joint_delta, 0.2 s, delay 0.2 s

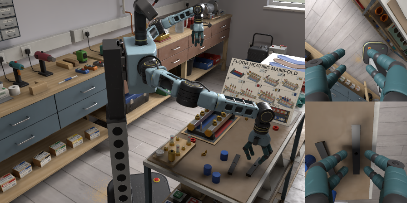R joints 95 71 -112 63 -80 75 -142, 474 -563 70, 0 0 -100, 68 -73 0, 31, tips 19 -24 131, 19 24 131, -19 24 131, -19 -24 131. L joints 101 64 -74 92 -84 115 -60, 463 360 310, 0 0 -100, 0 -100 0, 40, tips 19 28 131, 19 -28 131, -19 -28 131, -19 28 131. Torso joints 735. Base. Camera -103 -1535 889, 12 88 -46, 99 -15 -2

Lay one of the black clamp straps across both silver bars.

R444476496467523448486499t500500500i500500500m500500500r500500500 L500500500499500500500500t500499501i500500499m500500499r500500499 B500500500
